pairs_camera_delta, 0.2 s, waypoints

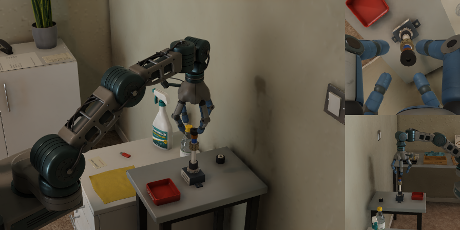R 68 29 1632, -1 88 47, 84 -25 48, 62, tips 0 -40 157, 41 0 158, 0 41 158, -41 0 158. Base. Camera 1028, 1 -88 -47

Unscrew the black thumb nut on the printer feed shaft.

position x=-1 y=+18 z=+11 rotation rx=-0.1 ry=+7.5 rz=+4.0 grip=-1 thumb thumb_x=+0 thumb_y=+0 thumb_z=+0 index index_x=+0 index_y=+0 index_z=+0 middle middle_x=+0 middle_y=+0 middle_z=+0 ring ring_x=+0 ring_y=+0 ring_z=+0 | base forward=+0 left=+0 turn_left=+0.0
